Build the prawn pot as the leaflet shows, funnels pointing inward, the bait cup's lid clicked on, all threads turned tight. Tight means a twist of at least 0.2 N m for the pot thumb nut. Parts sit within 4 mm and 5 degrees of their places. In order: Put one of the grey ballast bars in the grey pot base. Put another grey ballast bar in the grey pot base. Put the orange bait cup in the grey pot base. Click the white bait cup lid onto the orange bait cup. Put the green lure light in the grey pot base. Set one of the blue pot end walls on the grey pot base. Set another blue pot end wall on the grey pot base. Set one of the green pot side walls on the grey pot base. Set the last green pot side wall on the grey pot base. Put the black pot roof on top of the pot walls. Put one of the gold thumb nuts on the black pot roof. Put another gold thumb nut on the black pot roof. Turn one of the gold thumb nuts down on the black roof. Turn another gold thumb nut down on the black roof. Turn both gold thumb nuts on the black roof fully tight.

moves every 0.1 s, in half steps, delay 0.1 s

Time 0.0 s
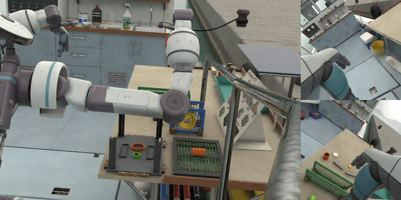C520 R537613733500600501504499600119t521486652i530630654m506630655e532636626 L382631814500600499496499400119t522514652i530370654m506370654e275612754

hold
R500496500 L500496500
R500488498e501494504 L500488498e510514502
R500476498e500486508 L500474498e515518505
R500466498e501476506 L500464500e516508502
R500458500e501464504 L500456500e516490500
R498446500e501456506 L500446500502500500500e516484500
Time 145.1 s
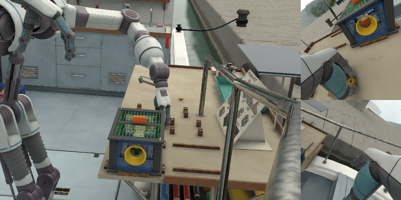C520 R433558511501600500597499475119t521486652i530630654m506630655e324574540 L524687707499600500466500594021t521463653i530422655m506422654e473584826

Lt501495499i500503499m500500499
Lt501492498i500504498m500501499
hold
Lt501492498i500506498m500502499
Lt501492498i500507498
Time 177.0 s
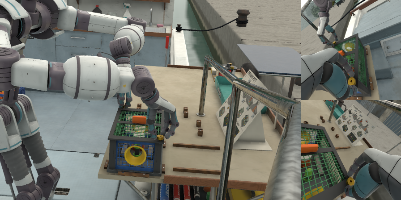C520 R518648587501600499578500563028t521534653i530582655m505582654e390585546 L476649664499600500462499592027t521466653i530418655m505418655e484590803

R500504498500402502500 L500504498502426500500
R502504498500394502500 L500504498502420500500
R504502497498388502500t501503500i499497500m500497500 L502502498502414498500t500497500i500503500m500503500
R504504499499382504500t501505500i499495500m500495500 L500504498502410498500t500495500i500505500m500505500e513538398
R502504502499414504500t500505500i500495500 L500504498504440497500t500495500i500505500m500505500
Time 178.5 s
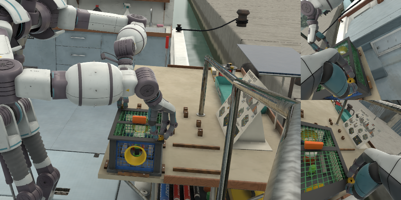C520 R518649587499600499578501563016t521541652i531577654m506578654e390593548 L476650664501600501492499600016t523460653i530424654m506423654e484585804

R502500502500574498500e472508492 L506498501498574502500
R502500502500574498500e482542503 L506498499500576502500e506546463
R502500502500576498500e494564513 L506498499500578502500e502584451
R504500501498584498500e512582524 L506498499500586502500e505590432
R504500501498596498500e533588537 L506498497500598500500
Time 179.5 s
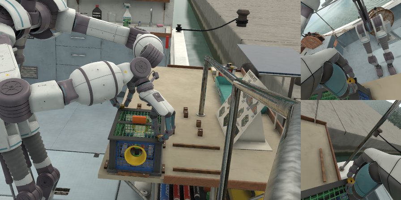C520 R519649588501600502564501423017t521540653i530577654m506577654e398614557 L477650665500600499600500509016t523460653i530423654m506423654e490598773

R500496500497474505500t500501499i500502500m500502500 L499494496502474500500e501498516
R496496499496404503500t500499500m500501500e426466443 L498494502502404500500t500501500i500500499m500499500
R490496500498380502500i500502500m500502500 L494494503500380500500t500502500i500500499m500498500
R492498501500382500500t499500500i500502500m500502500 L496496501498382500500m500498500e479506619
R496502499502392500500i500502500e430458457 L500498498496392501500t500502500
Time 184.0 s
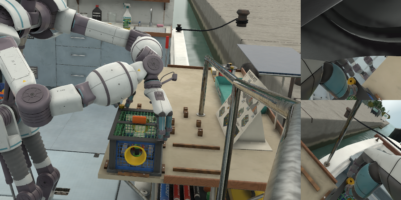C520 R519649588500600501526501404023t521537652i531580655m506581654e409621568 L477650664499600499594500466025t522465653i530419655m505420654e490599760

R500502500i499501500
hold
Rt500499500
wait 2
R500498500500488500500 L500500500500486500500e506478511
R500496500500446500500 L500496500500446500500e508466549
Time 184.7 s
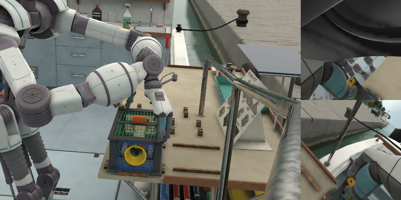C520 R519650588500600501526501404027t521534653i530582655m506582654e409621568 L477650664499600500594500466026t522465653i530418654m505419654e490599760

R498496498500404502500 L500494502500404500500
R493496497502382500500e399462428 L499496504500382500500
R492496501504382499500 L497500505498382500500i499500500
R496494501504390497500e420454448 L498496502496390501500
R498500498504398497500 L498500502496398503500
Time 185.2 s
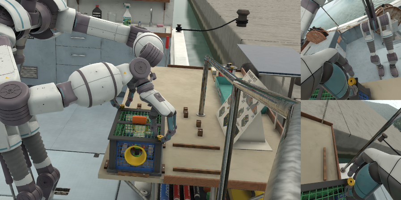C520 R519649588498600499584501446027t521534653i530582655m506582654e393614555 L477649664501600501592499538027t522465653i530418654m505419654e489597780

R499500496504406497500 L500500500496406503500
R499500496504412499500 L498502500496412501500
R499498496504416499500 L498500498498416498500
R501496496504418499500 L496498501498416500500e482502552
R502500498504418499500 L496498499498416500500e476544536
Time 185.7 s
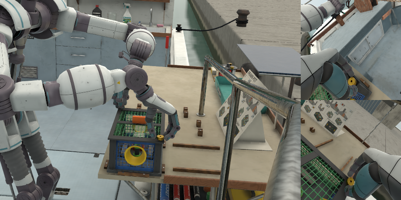C520 R518649587499600499599501517027t521534653i530582655m506582654e385608550 L477649664500600501543499590027t522465653i529418654m505419654e484596800

R502500498502416500500 L496502499498416498500e469592519
R502498498502414502500 L500502498498414498500e469602499
R502498498502410502500 L500500498498410498500
R502498498502406502500 L500498498500406498500
R504498497500398502500e602482550 L500500498500398498500
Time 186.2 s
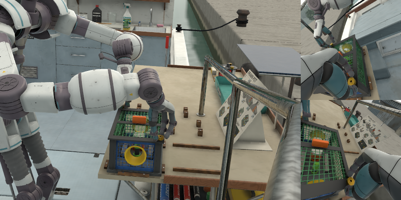C520 R518649587500600500563500578027t521534653i530582655m506582654e396609555 L476649664498600501473499596027t522465653i529418654m505419654e478612802

R502502500500392502500t500502500i500498500m500499500e613464556 L499504496502392498500t499499500i500501500m501501500
R504504499498386502500t500505500i500495500m500496500 L499504496502386498500t499496500i500504500m501504500
R504500499498404502500 L499502496501402496500
R502502500499482504500t500504500i500499500m500496500e525490516 L498504498501480496500i500504500m500504500
R498502500499564504500t501500500i500497499m500501500 L498502500502564498500t500501500i501500500m500499500
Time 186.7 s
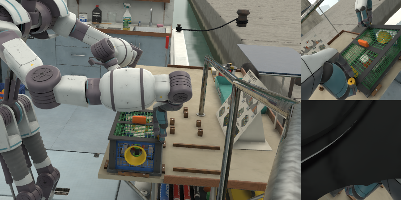C520 R519649587502600501472500596021t521538653i530580655m506579654e421603568 L476650664498600499405498532021t521463653i529421654m506422654e479624782

R494498499498608502500t501506498i500493498m500500499 L499498504502608498500t501495499i500503499m499500500
R494498503500614500500t501512497i499488497m500498499e384522434 L497498505500612498500t501487497i500506498m500502499e493446605
R498498502502608498500t501514496i499489497m500496499 L501498504498604500500t501484496i500509498m500504499
R502498502501598496500t502514496i499490497m500495499 L505500503496598503500t501488496i500509497
R502500502501592496500i500489497 L504500501496592503500t500487496i500511497m500505499
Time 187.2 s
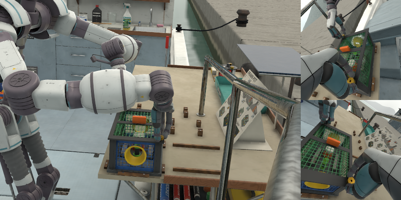C520 R518649587499600499544501590017t521540652i530578655m506578654e401606556 L476650664500600502450499587017t522460653i530422654m506423654e478614800

R502500502502588498500t502514496e430488467 L504498501498588502500e512450514
R502500502502586498500e446498479 L506500501498584502500
R502500502500584498500e461524494 L506500499498582502500i499510497
R502500502500584498500 L506500499498584502500
R502500502500582498500t501512497i499491497 L506500499500584502500e521492446
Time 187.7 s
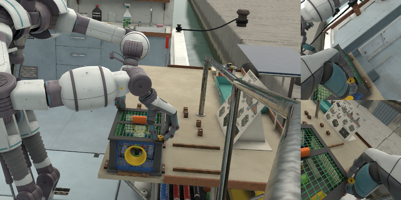C520 R518649587499600500591501542016t521540653i531577655m505576654e386607550 L476650664500600500516500599015t523460652i531423654m505424654e481605802

R502500500500586498500t502511497m501497499 L506500499500588502500e525488433
R502500500498590498500 L506500497502592502500
R504500499498598500500i499492498m500498499 L506500497502598500500
R504500499498608500500t502511497 L506500497502610500500e526490388
R504500499498618500500t501507498i500495498 L503500495502620500500t499492498i500506498m500502499
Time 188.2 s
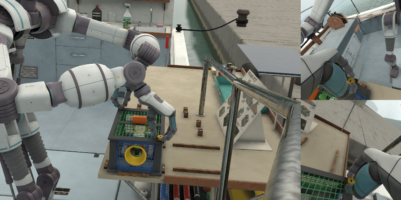C520 R519650588500600501592500461016t521540653i530577655m506577654e388612553 L476650665500600499584501554015t523459652i530423654m505424654e486604786

R504498499496622503500t500502500i500499500m501500500 L503500493502624500500t500498500i500502500m500501500e519476371
R504498499496596503500t499500500i500501500m501501500 L501498494502596500500t500501500i500499500m500499500e514466402
R502494500496512503500t500500499 L502496498504512499500e507472483
R498496500498428502500t501500500i500502500m500501500 L498496500504430499500t499501500m500499500
R492496499498384502500t501500500i500502500m500501500 L496496503502384500500t499501500i500501499m500499500e488508611
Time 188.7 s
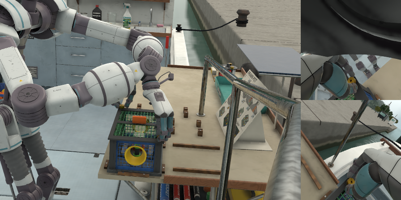C520 R520649588501600502541501409020t520537653i530578655m506578654e405619564 L477650664499600499598500482019t524461653i531420655m505423654e490598764

R490498500500380502500t500499500i500504500m500503500 L496496503500378500500t500503500i500500499m500498500
R494500499500388500500t500499499i500503500e425456450 L498498502498386500500i500498500e479500617
R498502498502398500500t500498500 L498502500496398501500
R499502496504406499500m500501500 L500502500496406501500t499502500m500498500
R499500496504412501500 L498500500496412501500i499500500e478488577
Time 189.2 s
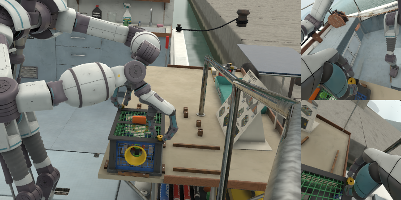C520 R519649588500600499598500479025t521535653i530582655m506581654e387610551 L477649664500600501572499569023t523463653i531419654m505420655e486599790

R497500496504414501500t500499500m500501500 L496500501496414501500t499502500i499500500m501498500
R500498498504414499500 L496498501496416501500e480506550
R500502498504416499500 L496502501498416500500t499501501e473556533
R502502498502414502500 L498502498498416500500e467602512
R504496497502410502500 L500498498498412498500e470600493
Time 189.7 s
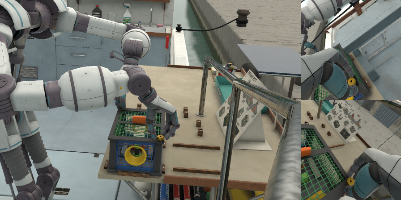C520 R518649587500600499586500550027t521534653i530582655m506582654e387608551 L476649664499600501507499600027t522465653i530419654m506418655e481601803

R502500500502406502500e581494533 L500500498500408498500
R502500500502400502500e594482541 L500500498499402496500
R502498498500394502500 L499500496499396496500
R502502498500386502500t500503500i500496499m500498500 L497506496500388498500t500496500i500503500m500503500
R504504499500380502500t500505500i500499499m500496500e624466577 L499504496502382498500t500494500i500504500m500505500
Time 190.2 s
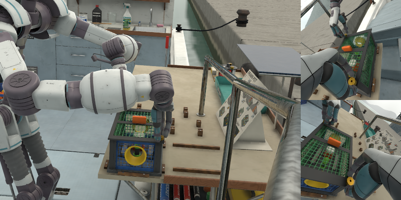C520 R518649586501600500523500597028t521534653i530582655m506582654e406606559 L476650664499600500433499574027t522466654i530419654m506418655e478618797

R504500501501418504500i500499500 L499502496502420498500i500505500m500505500
R502498502499506504500t500504500i500501500m500501500 L500500498502506498500t500497499i500501500m500500499
R496500501498582502500t500501500i500498500m500501500 L498500502502580498500t501491497i500504499m500500499
R492498503500612500500t501506498i499494498m500499499e387528430 L499498504502612498500t501485495i500506497m500502498e498444610
R495494505502610498500t501511496i499490497m500496498e385516432 L499496504500612498500t500485495i500508497
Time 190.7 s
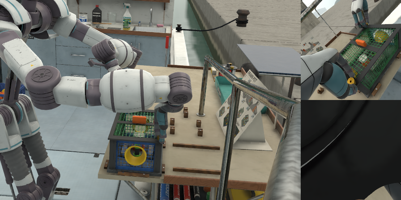C520 R519650586500600499495501600021t521539653i530582655m506580654e415604565 L476651663498600501415498552020t522462654i530422655m506421654e478623788

R498498502502602498500t501513496i499490498m500496499 L503496504496602501500t500487496i500510497m500503499
R502500502504596497500i500491498m500495499 L504498501496594503500t501487496i500511497m500504499
R502498502503590495500 L504496501496590503500e509450527
R502500502501586496500 L504496499498588502500
R502500502499584496500t501513497i499491498m500496499e451508484 L504496499498584502500
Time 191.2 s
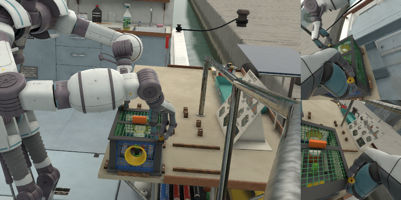C520 R518650587499600500573501568016t522541652i530578654m506578654e392606552 L476651664500600501485499599016t522459652i530422654m506423653e478611803

R504500501500584498500t501513496e467528497 L504498499498584502500
R504500501500584498500 L504496499500584502500
R504500499500584498500 L504496497500584502500e523488441
R504500499500588498500 L504496497500588502500e527480429
R504500499498592498500 L504496497500594502500
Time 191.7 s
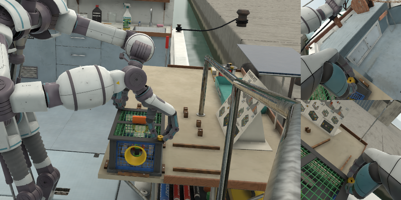C520 R518650588499600501600501503016t522541652i530577654m506577654e385610550 L476650665500600500553500585016t523459652i530422654m506423653e483606796

R504500499498600500500 L504498497502602502500
R504500497498610500500 L503498495502614500500e525486382
R506500497498618500500t500507498i500496498m500498499 L501496496502622500500t500494498i499505498m500502499
R504498497496624503500t500501500i500501500m500501500 L501496496502624500500t501500500i500500501m500500501e517470373
R502498498496600503500t501500500 L501496496504600499500t500501500i500499500m500499500
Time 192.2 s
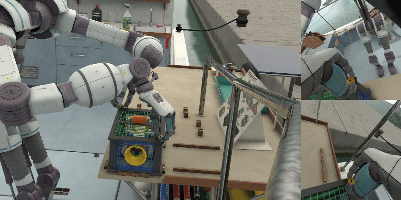C520 R519650588501600502566501424017t522540653i530577654m506577654e397617559 L477650664500600498599501510016t523459652i530422654m506423653e488603773

R502498500496554503500t501500499 L501496496504554499500
Rt501500499i500501500m500501500 L498500500504518499500t499501500i500500499m500499499
Ri500502500m500502500 Lm500499500
R498500502498500502500t501500500i500503500m500503500 Lt500502500i500499500m500497500
L500500498t500502500m500498500
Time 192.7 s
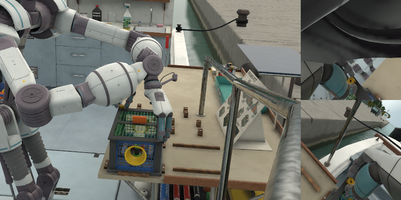C520 R519649587501600501526501403021t522537652i530579654m506579654e409621567 L477650664499600500594501466021t523462653i530420654m506421653e490600760

R500502500 Li500499500m500499500
R500500500500492502500 L500498500500492500500e503490508
R500498500500454502500 L500496500500454500500t499502500m500499501e507470543
R498496500500412500500 L498494502500412498500
R494494499500386500500t500499500e401464427 L499494504500386498500
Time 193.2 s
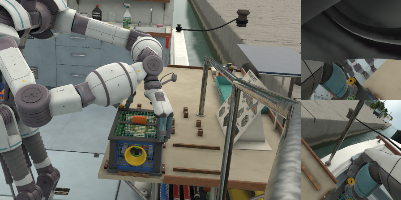C520 R519650588499600501530501404024t522536652i530581654m506581654e407620566 L477650664499600500595501469024t522464653i530419654m506420654e490598762

R492496501502380500500t499499500 L497498505498380500500
R496496499504388499500e416456445 L498498502496386503500
R498498498506396497500i500501500m500501500 L500498502496396501500
R499496496506404497500e454462469 L500500500496406501500t500501500m500499500
R499500496504410499500t500499500 L498502500496412501500
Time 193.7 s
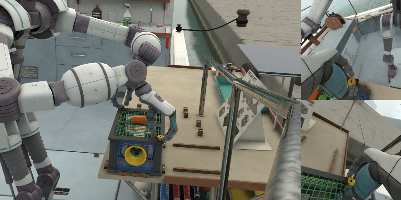C520 R519649588499600499597501475025t522535653i530581654m506581654e388611552 L477649664500600501576499565026t522465653i530418654m506419654e487599788

R499498496504416499500 L496502501496414501500
R500498498504416499500 L498498500498416500500e481502554
R502498498504416499500 L498500500498418500500e474540539
R502498498504416499500 L496500499498418498500e467584520
R502498498502414500500 L498502498498414498500e464606502
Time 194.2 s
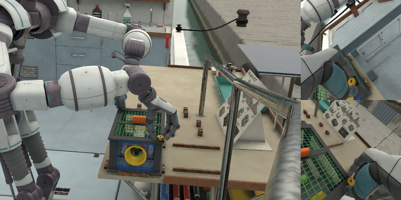C520 R518649587500600499588501547027t522535653i530582654m506582654e387607550 L476649664499600501513499599027t522466653i530418654m506418654e482600803

R502500500502410500500 L500500498500410498500
R504498497502406502500 L502500498500406498500
R504498497500400502500 L500498498499398496500
R502502498500394502500i500499500e611474557 L499504496500392498500m500501500
R502502500500386502500t500503500i500496500m500496500 L499504496502386498500t500496500i499504500m500505500
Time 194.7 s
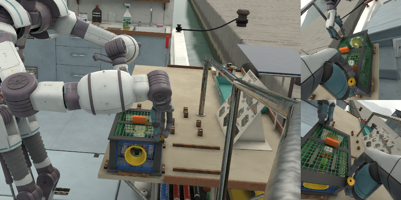C520 R518649587501600500538499593027t522534653i530582654m506582654e404608559 L476649664498600500446499584027t522466653i530418654m506418654e477618798

R504500497500392502500e610456567 L501504496502392498500
R504500501498464502500t500503501i500495500 L498502498501464496500i500504500m500505500
R500500502496552503500t500502501i500501500m500497501 L498502500503550495500t500500501i500503500
R494500499496604503500t500503501i499500500 L499498506504602497500t500497499i500502499m500501499e502446607
R494498501500614500500t500502499i499496499m500501500 L497498507500612500500t500489497i500505498m500502498
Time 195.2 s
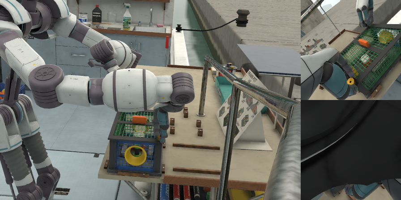C520 R519650587501600500485500599021t522537653i531580655m506578654e418603566 L476651663499600500410499544020t522464653i530423654m506423655e478626785

R498498502502608498500t500507497i499492498m500499498e389512440 L501498504498608500500t501485495i500509497m500504498
R500502502502600498500t501512496i500489497m500496498 L505500503496600503500
R500500502502594498500t501513496i500490497m500495498 L504498501496592503500i499511497m501505499
R500500502501590496500 L504498501498588502500t500488497e513450518
R500500502501586496500t502514496i499490497 L504498501498584502500
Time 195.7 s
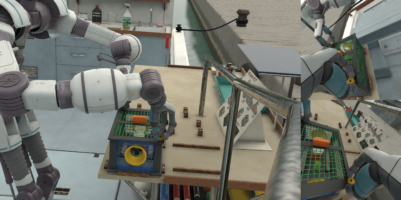C520 R518650587498600499567502574017t521540652i530577654m506576654e394606553 L476650664500600501477499597016t523460652i530423654m505424654e477613803

R500500502501584496500e456524491 L504498501498584502500
R502500502500586498500e475556510 L504500501498586502500
R502500502500588498500 L506500501500590502500
R504500501498592498500 L506498499500594502500e529484428
R504498501498596498500 L506498499500598502500
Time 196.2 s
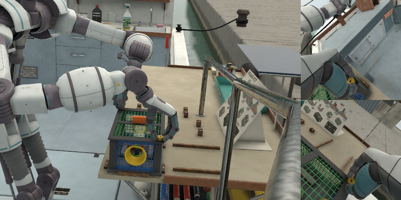C520 R518650587499600501600501509016t521540652i530577654m505576654e385613551 L476650664500600500549500587016t523460652i530423654m506424654e482607797

R504500501498602500500 L506500497502604500500
R504500499498610500500 L506500497502612500500e525486384
R506498499496618501500t501508498i500494499m500498500 L503498495502620500500t500493498i500506498m500502499
R506498499496622501500t500501500i500499500m500499500 L503498495502624500500t500499500i500501500m500501500e520472375
R504498499496590503500t500500499i500501500m500501500 L503498495502592500500t500501500i500499500m500499500e517456410
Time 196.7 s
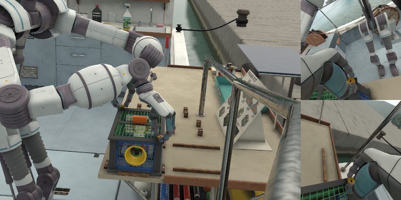C520 R519650588500600502569501427017t521539653i530577654m505576654e397620560 L477650664500600499599500515016t523460652i530423654m506424654e488604774

R500496500496502503500t501500500 L502496498504504499500e513454494
R498494500498422502500i500502500m500502500 L500494500504422499500t499501500m500499500e500476571
R492496499498382502500t501500500i500502500 L497496505502382500500i500501499m500499500
R492496501500380500500t499500499i500503500m500503500 L496496503498378500500t500503500i500500499m500498499
R496500499502388500500e424458448 L498500502498386500500t500502500
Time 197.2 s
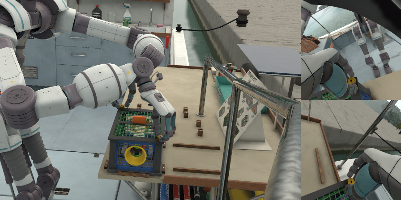C520 R519649588499600500574501432021t522537653i530579654m505578654e396619559 L477649664500600501598499522020t523462653i530420655m506422655e489598775

R500504498504396499500 L500502500496396501500m500497500
R501498496504402499500t500499500 L500500500496404501500t499502500i500499500
R497500496504408499500t500499501m500501500 L498500500496408501500m500498500
R497498496504412499500t500499501 L496498501496412501500m500499500
R500498498504414499500i500501500 L496498501498416500500e477528544
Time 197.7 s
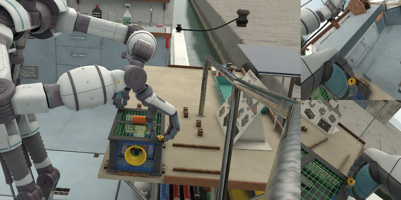C520 R519649587499600499599501513025t521536652i530581654m505581654e385611551 L477650664500600501544499590025t522465653i530419654m506419654e484599798

R502498498504414499500t500499500 L498500498498418498500e468574526
R502500498502412502500 L500502498498414498500e463610506
R504498497502408502500 L500500498498410498500t499501501e470594489
R502498500502404502500m500501500e583486535 L500500500500406498500
R502498498502398502500 L500500498500400498500
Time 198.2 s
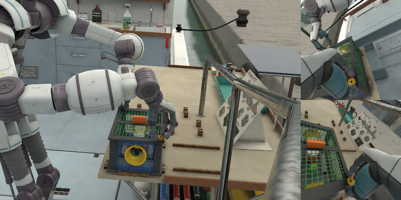C520 R518649587500600499564500577027t521534653i530582654m505581654e394611555 L476650664498600501473499596026t522466653i530419654m506419654e477614802

R504498497500392502500 L499500496500394498500t500499500i500499501
R504506499500386502500t500504500i500496500m501496500e620468565 L499506496502386498500t500495500i500502501m500503501
R506502499500382502500 L501504496502382498500t500494499i500504500m500504500
R504498499500442502500i500496500 L500502498501444496500t500495500i500506500m500505500
R500498502500532502500t500499500i500499499m500501500 L498500500501534496500t500497499i500503499m500500499e503480532
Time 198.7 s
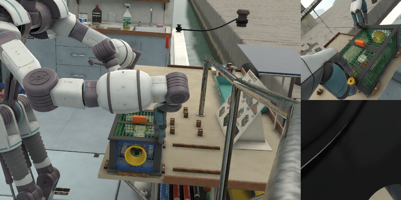C520 R519650586502600500477500597023t521537653i530581655m506579654e419605568 L476650664497600499407498537022t521463653i530420655m506421655e477627783

R494498499498598502500t501503499i500496499m500501500 L501498504503596495500t501492498i500504499m500501499
R494498503500614500500t501509498i500491498m500498500e385526432 L497498505502612498500t501485495i500507497m500502498
R499498504502608498500t502515496i500488497m500495499 L501498504498608500500t501484495i500509497m500504499
R500498502501600496500i499491497m500495498 L505498503496600503500t500486496i499511497m500505499
R502500502501594496500t501513496i499490497m500494498 L507498503496594503500i499510497
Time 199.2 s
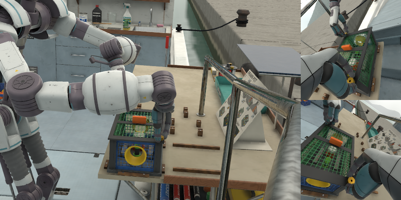C520 R518650587499600499529502596018t521540652i530578654m506579654e403608558 L475651664500600502438499578016t523459652i530423654m506422653e477619798

R502498502501590496500 L506498501498590502500e511454518
R502498502501588496500m500496499 L506498501498588502500e518450501
R502500502501586496500t501514496e454522491 L508498501500586502500t499487496i500509497
R504498501502586498500e470536503 L506498501500586502500
R504500501502588498500 L506498499500586502500t499488497m501503499
